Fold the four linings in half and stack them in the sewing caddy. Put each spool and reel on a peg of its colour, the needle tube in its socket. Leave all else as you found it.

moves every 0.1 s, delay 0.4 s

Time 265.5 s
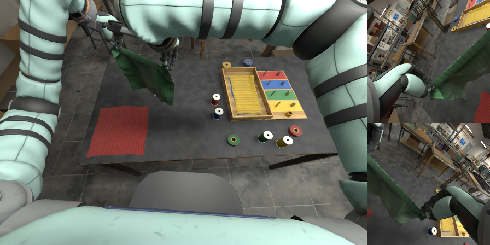C564 R487571335486599498545508589000t513533605i518540605m503538606e557530307 L444571359486599498457492410000t514460602i517451604m503459605e405574297

R477500501500507503500e473491491 L485498512500507503500
R480499501500506503500e475492491 L487498510500506503500
R483499500500505503500 L489498509500506503500
R485499500500504502500 L491498507500505503500
R488499500500504502500 L493498506500504502500
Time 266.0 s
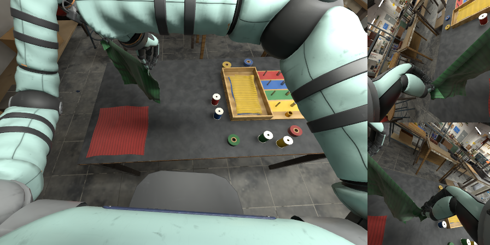C564 R472571336480598499557512581000t513533605i518540605m503538605e541527304 L434571367481598499443488419000t514460602i517451604m503459605e407571299

R491499500 L494497505501503501500
R494499499501502501500 L496498503501502501500
hold
R500500498 L500498499500500501500
hold
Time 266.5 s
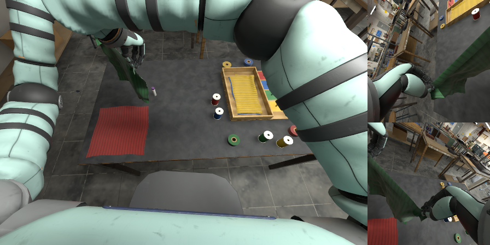C564 R463571337477597500565515575000t513533605i518540605m503538605e530524299 L428571373477597500435485425000t514460602i517451604m503459605e408568301

hold
hold
hold
hold
R502499499
